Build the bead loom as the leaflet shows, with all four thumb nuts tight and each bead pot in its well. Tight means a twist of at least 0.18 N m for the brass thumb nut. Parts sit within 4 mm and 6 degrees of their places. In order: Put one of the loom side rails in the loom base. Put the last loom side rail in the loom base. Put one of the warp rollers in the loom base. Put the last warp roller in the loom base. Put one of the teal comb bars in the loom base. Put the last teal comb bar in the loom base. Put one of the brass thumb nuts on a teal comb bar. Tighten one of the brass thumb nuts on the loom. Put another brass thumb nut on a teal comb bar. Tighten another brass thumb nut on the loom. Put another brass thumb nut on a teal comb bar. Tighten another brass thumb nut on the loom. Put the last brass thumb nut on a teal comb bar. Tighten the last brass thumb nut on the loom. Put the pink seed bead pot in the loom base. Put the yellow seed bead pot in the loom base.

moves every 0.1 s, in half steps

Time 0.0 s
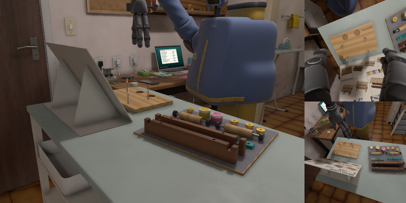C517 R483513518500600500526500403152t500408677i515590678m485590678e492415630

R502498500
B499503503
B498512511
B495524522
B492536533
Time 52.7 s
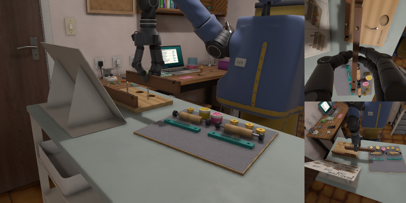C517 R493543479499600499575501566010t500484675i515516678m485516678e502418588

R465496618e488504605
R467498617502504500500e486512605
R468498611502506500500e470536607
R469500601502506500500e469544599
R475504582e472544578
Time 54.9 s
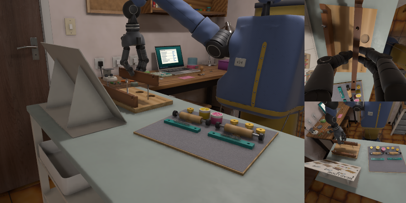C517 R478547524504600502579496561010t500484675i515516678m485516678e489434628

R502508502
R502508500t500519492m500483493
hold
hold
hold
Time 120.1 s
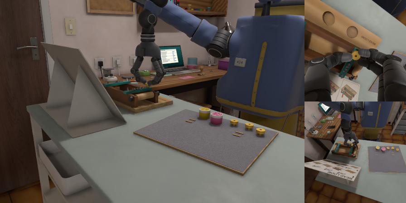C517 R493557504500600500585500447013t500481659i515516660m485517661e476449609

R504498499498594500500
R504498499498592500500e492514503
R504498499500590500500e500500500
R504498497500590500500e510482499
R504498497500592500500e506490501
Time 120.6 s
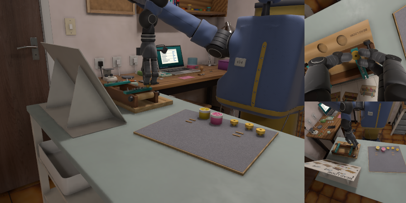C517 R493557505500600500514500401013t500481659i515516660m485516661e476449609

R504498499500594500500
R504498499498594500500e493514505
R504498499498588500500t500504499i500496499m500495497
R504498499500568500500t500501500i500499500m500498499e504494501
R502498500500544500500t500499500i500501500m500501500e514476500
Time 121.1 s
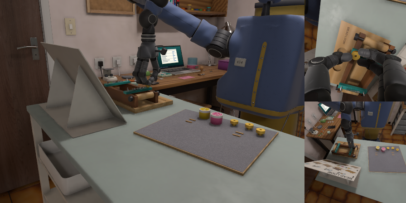C517 R494557504500600500439500421013t500481659i515516660m485516661e476449609

R502498500500520500500t500498500i500503500m500503500
R502498500500506500500t500496500i500504500m500504500
Ri500504500m500504500
Rt500498500m500503500
R504496499500496500500
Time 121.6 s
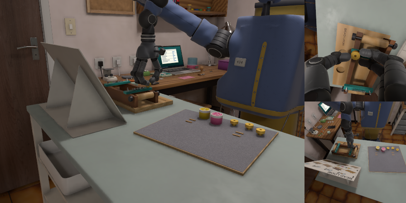C517 R493557504500600500431500427020t500477659i515520660m485520661e477447609

R504496499500484500500
R502496500500466500500e503496504
R502498500500440500500
R502498500500418500500e506490503
R502498502500406502500
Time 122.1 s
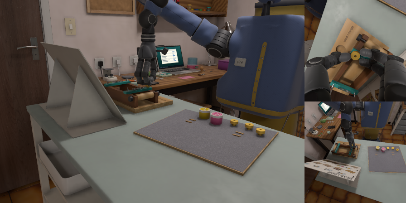C517 R493557504500600500468500405021t500477659i515521660m485521661e479445609

R502496502500404502500e506490503
R502496500500404500500
R500496498500406500500e506490501
R500498498500406500500
R502498498500404500500e508488499
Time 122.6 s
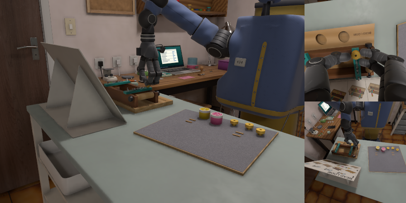C517 R493557504500600500554500416021t500477659i515521660m485521661e481441609

R502498500500404500500
R502496500500404502500e508488499
R502496500500406502500
R504498497500406500500e510488497
R502498498502404500500
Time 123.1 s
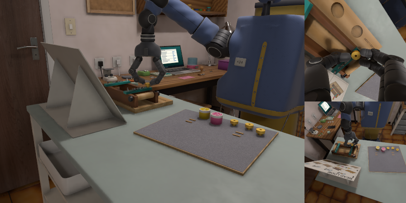C517 R493557504500600500600500490021t500477659i515521660m485521661e484437609

R502496498500404500500
R504496497500406500500e508488499
R504498499500406500500
R504496499500404502500e512484496
R504498499500404502500
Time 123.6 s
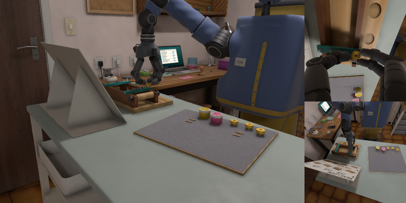C517 R493557504500600500570500572021t500477659i515521660m485521661e487433607

R504496499500404500500e512486496
R504498499500406500500
R504498499500406500500e510488499
R504498499500404500500
R504496499500404500500e512486496
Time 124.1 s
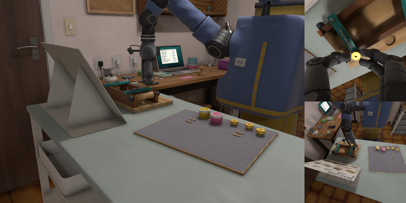C517 R493557504500600500487500599021t500477659i515521660m485521661e490429606

R504496501500406500500
R504496501500406500500e512486498
R504498501500404500500
R504498499500404500500e514486496
R504500499500406500500
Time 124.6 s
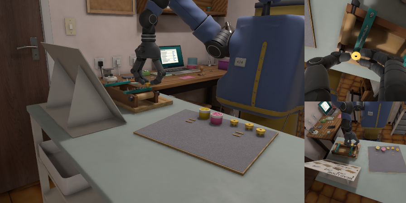C517 R494557504500600500414500552021t500477659i515521660m485521661e494424605

R502498502500406500500
R502498502500410500500t500507500i500494500m500494500
R502498502500432500500e494504501
R502498500500460502500e483518506
R502498500500482502500t500500499i500499499m500499499
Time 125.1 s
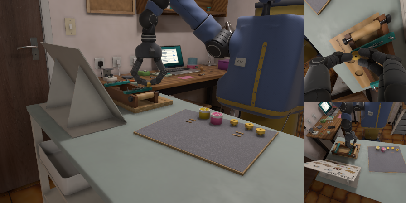C517 R494557504500600500401500486013t500481660i515517661m485517661e495424605

Rt500502498i500498498m500498498
Rt500503497
Rt500505498i500496498m500496498
R502498500500510500500t500505498m500495498e483518506
R502498500500544500500t500506498e471532510
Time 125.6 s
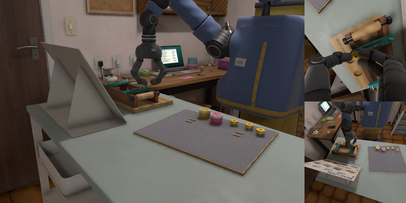C517 R494557504499600500401499484013t500481658i515516660m485517661e493425606

R502498498500578498500t500506497i500495497m500494497
R502498498500592500500e478524505
R502498498500594500500t500507497
R502498498500596500500t500507496i500494497m500493496e484518504
R502498498498596500500
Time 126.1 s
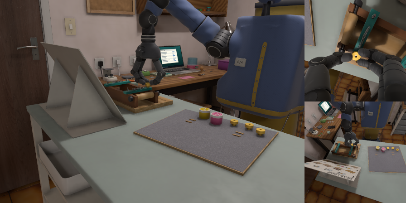C517 R494557504501600500422500563013t500481658i515516660m485517661e488431607

R502498498500594502500e484518504
R502498500500594500500
R502498500500594500500e486518504
R502498500500594500500
R502498500500594500500e488516502
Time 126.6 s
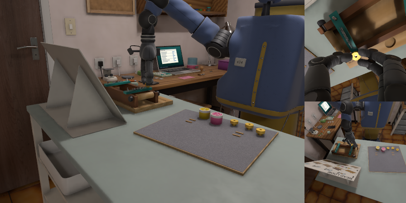C517 R493557504500600500490500600013t500482658i515516660m485517660e485436608

R502498500500594500500
R502498500500596500500
R502498500500596500500e488518504
R502498500500594500500
R502498500500594502500
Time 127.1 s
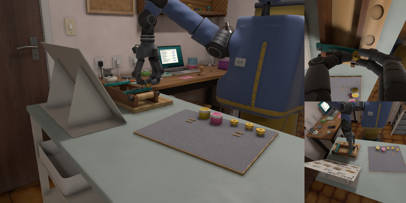C517 R493557504500600500572500570012t500482658i515516660m485517660e482440608

R502498500500594500500e488516504
R502498500500594500500
R504498499500594500500e488516504
R504498499500594500500
R504498499500596502500e490516503
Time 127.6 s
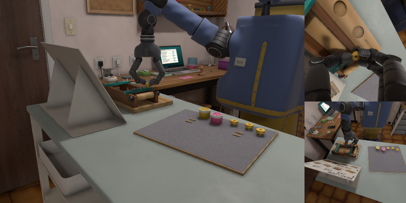C517 R493557504501600500598499480012t500481658i515516660m485517660e479443609

R504498499500596502500
R504498499500594500500e490516503
R504498499500594500500
R504498499500594500500e490516503
R504498499500594500500
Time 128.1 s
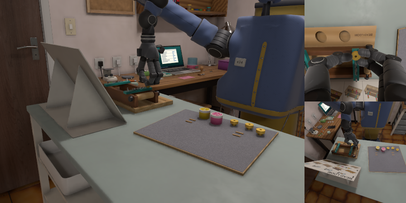C517 R493557505500600500546500411013t500481658i515516660m485517660e477447609

R504498499500594500500e490516503
R504498499500594500500
R504498497500596500500e490514503
R504498497500596500500
R504498497500584500500t500505498i500496498m500496498e496506503
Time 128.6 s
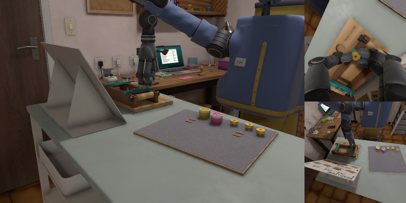C517 R494558505500600500468500405013t500481658i515516660m485517660e475450609

R504498499500560500500t500501500i500499500m500499500e508486503
R504498499500536502500t500499500i500501500m500501500e514476502
R502498500500516502500t500497500i500503500m500503500
Rt500496500i500504500m500504500
hold
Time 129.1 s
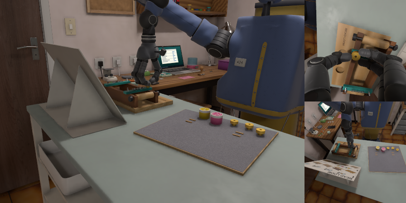C517 R494558504500600500433500426016t500479658i515518660m485518660e478446609

Rt500499500i500503500m500502500
R504496499500494500500
R504494499500480500500
R502492500500458500500e503494504
R502494500500432500500e505490505
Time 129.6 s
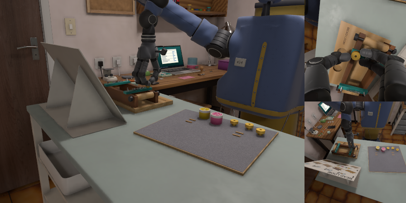C517 R494557504500600500446500416021t500478658i515521660m485521661e478446609

R502496500500414500500
R502498500500406500500e504492503
R500498500500404500500
R500498500500404500500e508490501
R500498500500406502500
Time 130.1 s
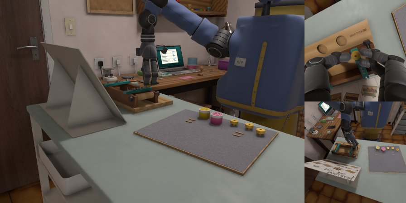C517 R493557505501600500529500404021t500478658i515521660m485521661e480442610

R502496498500406502500e508488499
R504496497500404500500
R502498500500404500500e506490499
R502498500500406500500
R502496498500406500500e508488497
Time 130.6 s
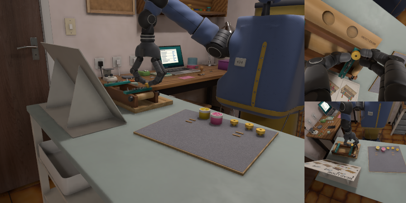C517 R493557504500600500593500463021t500478658i515521660m485521661e483439609

R502496498500406500500
R504496499500406502500e510488499
R504498499500404502500
R504498497500404500500e510486497
R504498497500406500500
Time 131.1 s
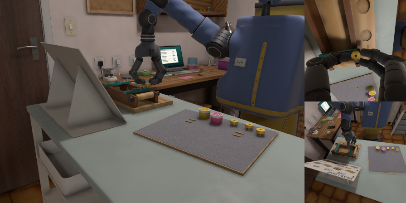C517 R493557504500600500587500549021t500478658i515521660m485521661e486435608

R504498499500406500500e510486499
R504496499500406500500
R504496499500406500500e510488499
R504498499500404500500
R504498499500404500500e512486498
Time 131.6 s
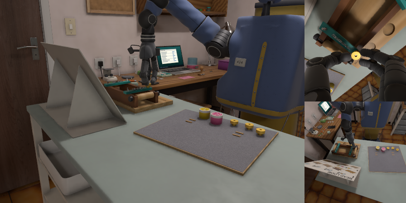C517 R493557504500600500517500599021t500478658i515521660m485521661e489430607

R504496499500406500500
R504496499498406500500e512486498
R504498499498406500500
R504498501500404500500
R502498502500404502500e514486496
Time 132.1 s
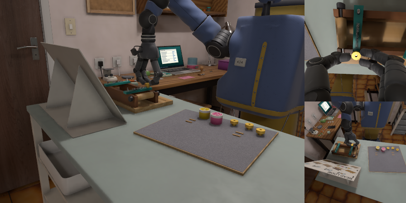C517 R494557504500600500441500580021t500478658i515521660m485521661e493426606

R502498500500406502500
R504496501500406500500e514486496
R504498501500406500500
R502500502500418500500t500506501i500495500m500494500
R502498500500442500500e486514504
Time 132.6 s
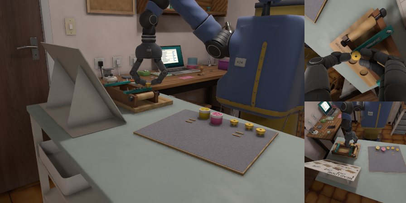C517 R494557504500600500400500505021t500478658i515521660m485521661e497422604

R502498500500466500500t500505500i500495500e477524509
R502498500500486500500t500500499i500499499m500498499
Rt500503497i500499498m500497497
Rt500505497i500497498m500496497
Rm500495498
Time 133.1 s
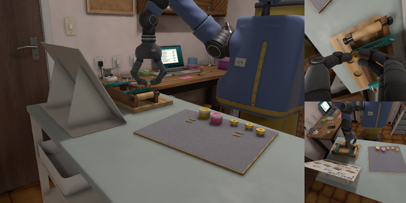C517 R494557504500600500401500483013t500481658i515517659m485517660e495424605

R502498500500518500500m500495498e481522507
R502498498500554500500t500505498i500496499m500494498
R502498498500584500500t500505497m500493497
R502498498500596500500t500506497i500495498
R502498498500596500500t500507497e482520504
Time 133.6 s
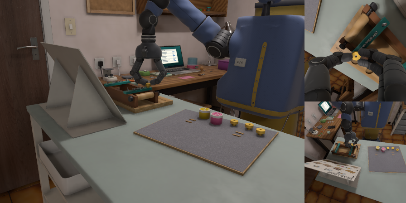C517 R494557504500600500407500536012t500482658i515517660m485517661e490430607

R502498500500596500500m500492496
R502498500500594500500t500508496i500494497
R502500500500594500500e484518502
R502498500500594502500t500507496
R502498500500594502500
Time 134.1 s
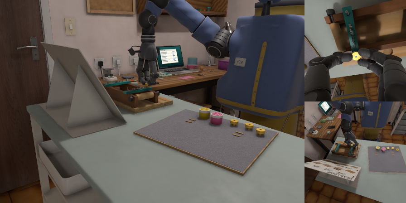C517 R493557504500600500469500595012t500482658i515517660m485517661e486433607

R502498500500596500500e485522506
R502498500500596500500
R502498500500594500500e488518504
R502498500500594500500
R502498500500594500500e486518504
